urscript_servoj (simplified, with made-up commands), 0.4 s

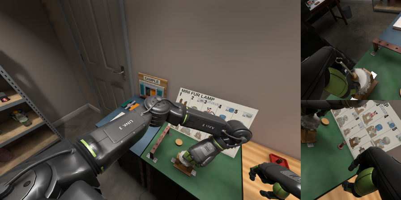R joints 54 82 -62 135 -113 54 -155, 373 -247 174, -1 0 -100, 85 53 -1, 15, tips 15 26 124, 15 68 125, 7 44 74, -10 40 66, -22 39 59. L joints 85 -9 -101 66 -75 116 50, 390 -13 139, 15 23 -96, 83 -55 0, 19, tips 15 -23 124, 15 -71 126, 7 -43 74, -10 -41 66, -21 -39 60. Torso joints 454. Base. Camera 100 36 637, 71 37 -61, 46 -89 0
right: servoj([0.9437, 1.4265, -1.0760, 2.3559, -1.9775, 0.9495, -2.7008])
right: rq_move(216)
right: set_thumb([0.015, 0.026, 0.124])
right: set_index([0.015, 0.068, 0.125])
right: set_middle([0.007, 0.044, 0.074])
right: set_ring([-0.010, 0.040, 0.066])
right: set_little([-0.022, 0.039, 0.059])
left: servoj([1.4802, -0.1602, -1.7596, 1.1533, -1.3089, 2.0165, 0.8664])
left: rq_move(204)
left: set_thumb([0.015, -0.023, 0.124])
left: set_index([0.015, -0.071, 0.126])
left: set_middle([0.007, -0.043, 0.074])
left: set_ring([-0.010, -0.041, 0.066])
left: set_little([-0.021, -0.039, 0.060])
set_torso([0.454])
set_base([0.000, 0.000, 0.0000])

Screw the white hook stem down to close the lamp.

right: servoj([0.9442, 1.4282, -1.0755, 2.3573, -1.9757, 0.9492, -2.7012])
right: rq_move(217)
right: set_middle([0.007, 0.043, 0.074])
right: set_ring([-0.010, 0.041, 0.065])
left: servoj([1.4217, -0.0165, -1.6400, 1.0619, -1.1003, 1.8422, 1.4237])
left: rq_move(203)
left: set_thumb([0.015, -0.022, 0.124])
left: set_index([0.015, -0.071, 0.125])
left: set_middle([0.006, -0.043, 0.074])
